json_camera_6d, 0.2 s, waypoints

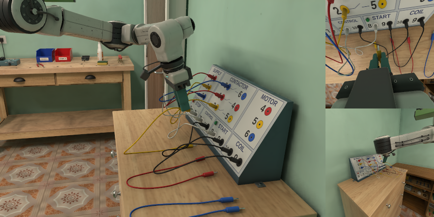R 66 -9 880, 27 88 40, 28 33 -90, 11. Base. Camera 451, 1 -94 -33
{"arm": {"position": [0.066, -0.009, 0.880], "rotation": [0.922, -0.354, 0.155, 0.278, 0.330, -0.902], "gripper": 0.011}, "base": [0.000, 0.000, 0.000]}

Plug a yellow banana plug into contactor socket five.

{"arm": {"position": [0.113, -0.030, 0.872], "rotation": [0.961, -0.216, 0.175, 0.240, 0.329, -0.913], "gripper": 0.000}, "base": [0.000, 0.000, 0.000]}
